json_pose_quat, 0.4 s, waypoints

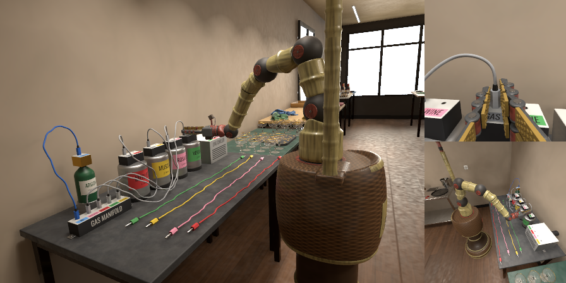R 811 -203 996, 99 16 0, 16 -99 1, 16. Base. Camera -141 1105 1265, 50 -84 -21, -87 -50 -6
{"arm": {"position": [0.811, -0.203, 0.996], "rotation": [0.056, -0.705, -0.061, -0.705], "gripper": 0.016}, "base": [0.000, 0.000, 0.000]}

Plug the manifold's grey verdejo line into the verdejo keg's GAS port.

{"arm": {"position": [0.812, -0.204, 0.997], "rotation": [0.058, -0.707, -0.058, -0.702], "gripper": 0.031}}
